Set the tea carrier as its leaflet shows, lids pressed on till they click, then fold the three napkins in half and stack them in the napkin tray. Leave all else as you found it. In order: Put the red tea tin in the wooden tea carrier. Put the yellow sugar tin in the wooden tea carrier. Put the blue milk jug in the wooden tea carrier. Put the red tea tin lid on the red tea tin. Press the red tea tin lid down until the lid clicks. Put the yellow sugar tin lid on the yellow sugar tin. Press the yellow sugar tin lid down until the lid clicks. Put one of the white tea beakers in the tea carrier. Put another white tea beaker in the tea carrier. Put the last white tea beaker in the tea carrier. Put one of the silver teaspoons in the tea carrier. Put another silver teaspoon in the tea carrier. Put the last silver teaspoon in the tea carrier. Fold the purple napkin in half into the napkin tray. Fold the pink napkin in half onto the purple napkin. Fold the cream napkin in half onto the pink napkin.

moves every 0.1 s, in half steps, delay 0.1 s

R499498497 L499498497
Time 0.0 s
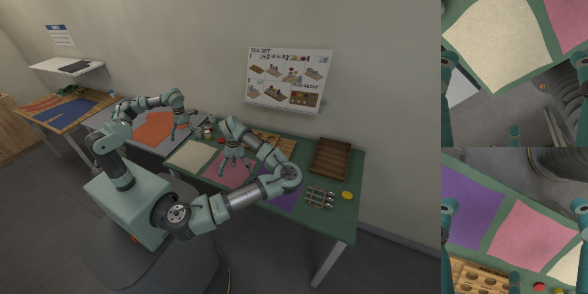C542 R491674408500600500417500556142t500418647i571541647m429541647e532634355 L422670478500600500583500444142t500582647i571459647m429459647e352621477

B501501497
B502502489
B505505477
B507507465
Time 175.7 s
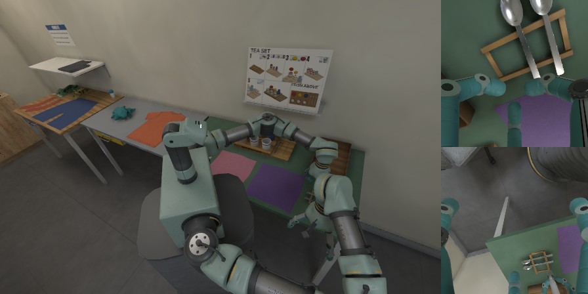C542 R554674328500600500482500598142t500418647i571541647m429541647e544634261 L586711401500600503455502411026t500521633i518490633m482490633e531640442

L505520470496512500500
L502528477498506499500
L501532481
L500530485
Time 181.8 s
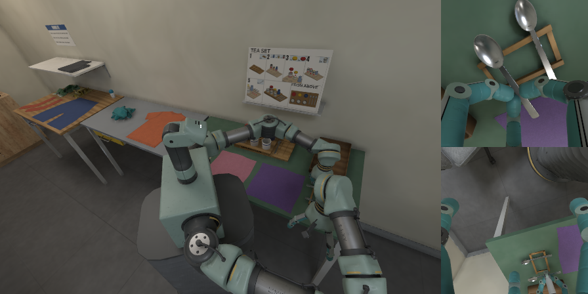C542 R554674328500600500482500598142t500418647i571541647m429541647e544634261 L587710399500600500453500412005t500515632i507494632m494495632e532642440

L485490561500464500500
L485490561500464500500
L485490561500464500500
L485490561500464500500
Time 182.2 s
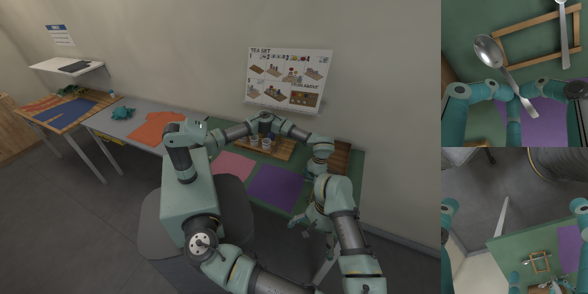C542 R554674328500600500482500598142t500418647i571541647m429541647e544634261 L585709409500600500472500404005t500515632i507494632m494495632e528641449

L485490561500464500500
L485490561500464500500
L483490560500464500500
L485490561501464498500
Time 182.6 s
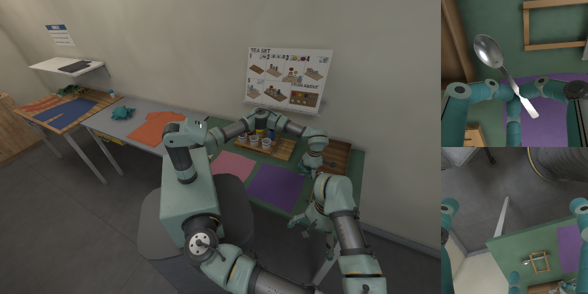C542 R554674328500600500482500598142t500418647i571541647m429541647e544634261 L583708419500600500493500400005t500515632i507494632m494495632e524640457

L486490559501464498500
L486490559500464500500
L486490559500464500500
L483492560500464500500
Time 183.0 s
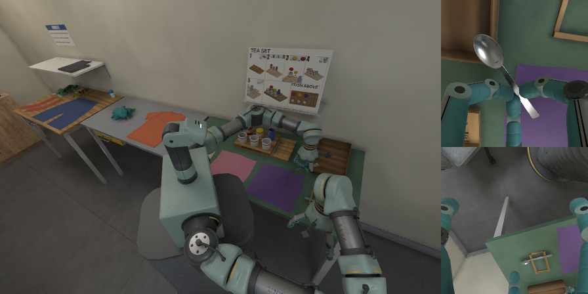C542 R554674328500600500482500598142t500418647i571541647m429541647e544634261 L581707429501600500515500401005t500515632i507494632m494495632e520640464

L480494561500464500500e474512535
L477498564500464500500
L474502567502464501500
L471504568502464501500
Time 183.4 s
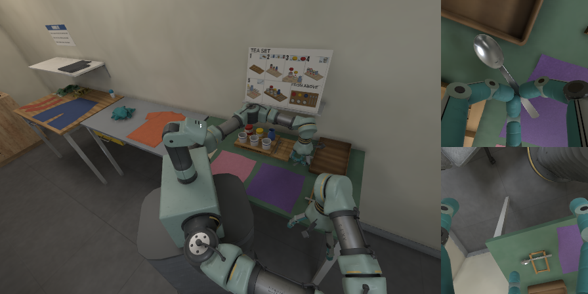C542 R554674328500600500482500598142t500418647i571541647m429541647e544634261 L578706440501600500536500407005t500515632i507494632m494495632e515641470

L471504568500464500500
L469504567501464498500
L471506568501464498500
L470506566500464500500
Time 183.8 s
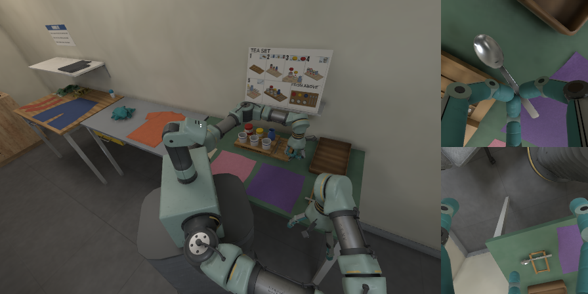C542 R554674328500600500482500598142t500418647i571541647m429541647e544634261 L573708452501600501555500417005t500515632i507494632m494495632e508642478

L472506566500464500500
L471504568500464500500
L471504568500464500500
L470504566500464500500
